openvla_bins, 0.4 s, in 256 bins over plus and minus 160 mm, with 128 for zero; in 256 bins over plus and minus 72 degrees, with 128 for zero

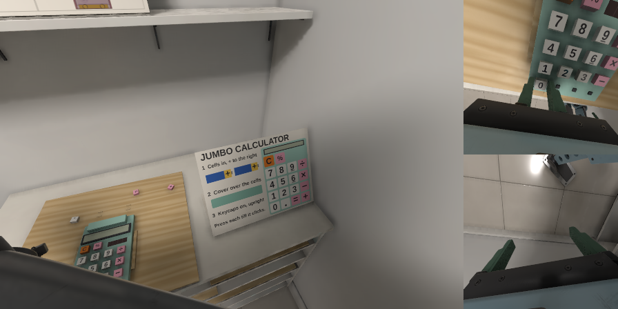R 333 845 543, 0 75 66, -64 -51 58, 110. L -418 377 479, 1 75 66, 95 -20 23, 26. Base. Head 12 41. Camera 1439, 0 -76 -66

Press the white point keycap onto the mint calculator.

128 128 128 128 128 128 255 128 118 120 128 128 128 61 128 128 128 128 128
